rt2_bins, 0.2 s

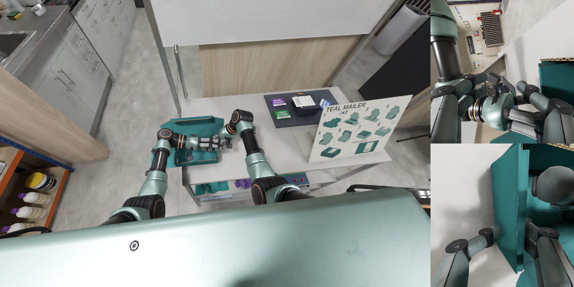R 516 -64 30, 0 45 -89, 1 89 45, 4, tips 0 -9 142, 12 13 146, -12 13 145. L 450 -62 127, -19 -96 -21, 21 16 -96, 44, tips 0 31 146, 12 -30 147, -12 -30 147. Base. Head -7 60. Camera 119 -8 754, 49 -6 -87, -12 -99 0

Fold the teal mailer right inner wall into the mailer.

0 128 128 128 128 128 128 255 128 128 128 128 128 128 128 128 128 129 127 126 127 129 130 166 128 128 128 128 128 128 128 128 128 128 128 128 128 128
